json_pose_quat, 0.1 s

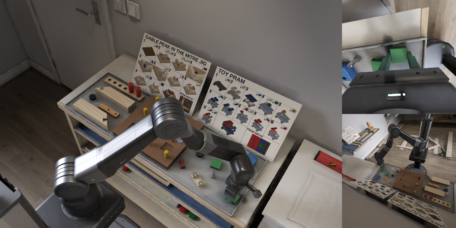R 456 -471 26, 0 0 -100, -100 7 0, 45. Base. Camera -173 -611 1226, 53 39 -75, 59 -80 0
{"arm": {"position": [0.456, -0.471, 0.026], "rotation": [0.002, -0.680, 0.733, 0.000], "gripper": 0.045}, "base": [0.000, 0.000, 0.000]}

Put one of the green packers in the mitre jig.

{"arm": {"position": [0.457, -0.470, 0.036], "gripper": 0.035}}
